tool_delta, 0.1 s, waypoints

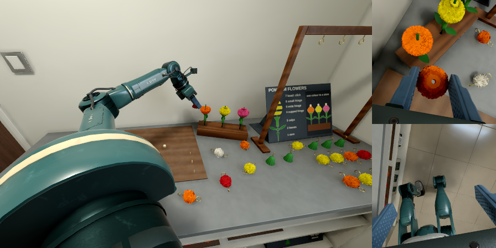R 380 123 -5, 0 100 0, 58 0 -82, 110. L 53 287 638, 55 81 20, 36 -1 -93, 42. Base. Head 55 32. Camera 498, 0 54 84, 100 0 0

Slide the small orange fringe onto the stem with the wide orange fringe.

R500500501500500500500 L528466520506500492498 B500500500 E496499
